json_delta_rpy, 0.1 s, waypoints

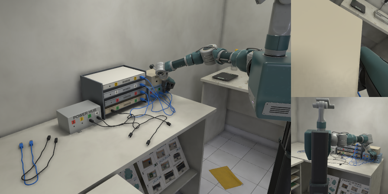R 543 -610 49, 16 -12 -98, -57 -82 0, 9, tips 14 35 124, 24 59 125, 7 60 124, -10 43 56, -22 42 51. Base. Camera 307 927 639, 22 -90 -38, -97 -24 -1

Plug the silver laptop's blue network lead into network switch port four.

{"arm": {"position": {"x": 10.4, "y": -0.6, "z": 1.5}, "rotation": {"roll": -0.1, "pitch": -0.2, "yaw": 0.3}, "grip": 0.00, "thumb": {"thumb_x": 8.5, "thumb_y": 45.6, "thumb_z": -28.5}, "index": {"index_x": -4.5, "index_y": -22.7, "index_z": -11.4}, "middle": {"middle_x": -2.7, "middle_y": -22.5, "middle_z": -13.0}, "ring": {"ring_x": -0.3, "ring_y": -0.3, "ring_z": 0.1}, "little": {"little_x": 0.6, "little_y": -0.6, "little_z": 1.0}}, "base": {"forward": -0.1, "left": 0.0, "turn_left": -0.1}}
